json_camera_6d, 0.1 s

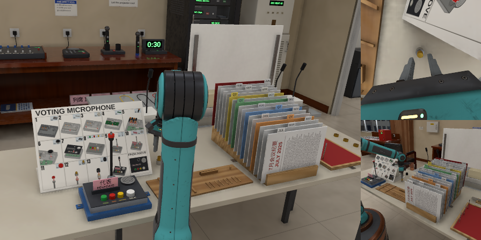R -85 128 1500, -13 91 39, -89 -28 36, 34. Base. Camera 737, 7 -93 -37
{"arm": {"position": [-0.085, 0.128, 1.500], "rotation": [-0.440, 0.300, -0.846, -0.889, -0.278, 0.364], "gripper": 0.034}, "base": [0.000, 0.000, 0.000]}

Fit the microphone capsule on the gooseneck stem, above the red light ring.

{"arm": {"position": [-0.085, 0.134, 1.502], "rotation": [-0.440, 0.300, -0.846, -0.889, -0.278, 0.364], "gripper": 0.034}, "base": [0.000, 0.000, 0.000]}
